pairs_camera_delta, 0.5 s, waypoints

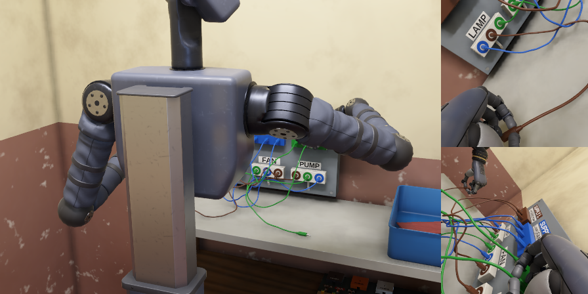R 283 0 1640, -19 77 60, -87 -42 26, 0, tips 19 39 105, 19 53 107, 7 44 67, -10 40 59, -21 40 54. L -177 157 1691, -2 93 37, -74 23 -63, 0, tips 17 -37 105, 19 -56 107, 6 -45 63, -10 -42 56, -22 -42 51. Base. Camera 673, -2 -96 -28

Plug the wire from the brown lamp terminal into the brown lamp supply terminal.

R: position x=+3 y=-2 z=+1 rotation rx=+0.3 ry=+0.5 rz=+0.1 thumb thumb_x=+2 thumb_y=+22 thumb_z=-14 index index_x=+5 index_y=-22 index_z=-17 middle middle_x=+0 middle_y=+1 middle_z=-5 ring ring_x=-1 ring_y=+2 ring_z=-2 little little_x=+0 little_y=+1 little_z=-2 | L: position x=+1 y=+0 z=+1 rotation rx=-0.1 ry=+0.0 rz=+0.1 thumb thumb_x=+3 thumb_y=-20 thumb_z=-12 index index_x=+5 index_y=+21 index_z=-15 middle middle_x=+0 middle_y=+0 middle_z=+0 ring ring_x=+0 ring_y=+0 ring_z=+0 little little_x=+1 little_y=+0 little_z=+0 | base forward=+0 left=+0 turn_left=+0.0
